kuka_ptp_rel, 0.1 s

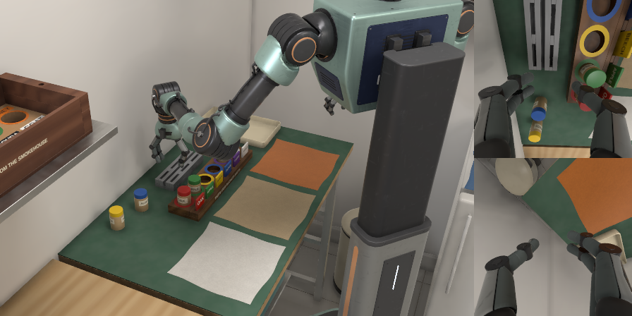R joints 0 -5 109 -2 -90 -97, 486 -208 165, 33 4 -94, -11 99 0, 44, tips 0 -31 146, 12 30 146, -12 30 147. L joints 7 32 85 32 -93 38, 451 438 119, 0 0 -100, -75 -66 0, 59, tips 0 39 145, 12 -37 146, -12 -38 147. Torso joints 901. Base. Camera -1022 882 1106, 77 -35 -54, -41 -91 2

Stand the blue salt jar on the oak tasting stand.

R: GRIP(44.1)
L: PTP_REL {A1 -1.43, A2 2.64, A3 -0.92, A4 2.73, A5 2.00, A6 -0.77}
L: GRIP(59.3)
